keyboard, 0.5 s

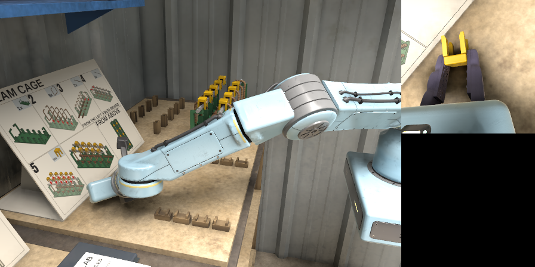R -204 437 694, -47 58 67, 82 1 57, 25. Base. Camera 468, 0 39 92, 100 0 0

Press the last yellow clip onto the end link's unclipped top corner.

> d12 r54 w19 k8 e5 j1 x25
